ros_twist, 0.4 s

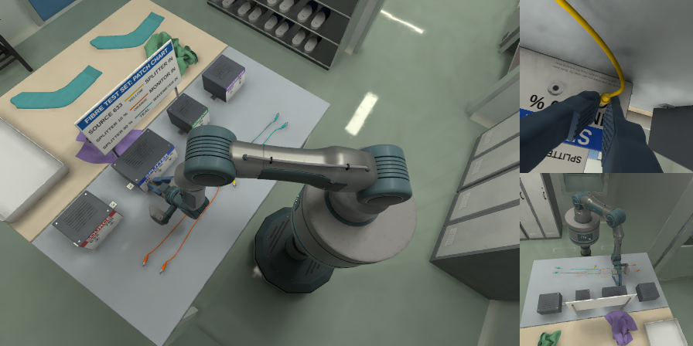R 668 241 52, 86 -1 -52, 0 100 -1, 9. Base. Camera 202 390 1082, 13 -37 -92, -86 -50 8

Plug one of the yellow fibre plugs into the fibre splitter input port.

twist: {linear: {x: 0.023, y: -0.002, z: 0.004}, angular: {x: 0.00, y: -0.07, z: 0.00}}
gripper: {position: 0.001}
cmd_vel: {linear: {x: 0.000, y: 0.000}, angular: {z: 0.000}}
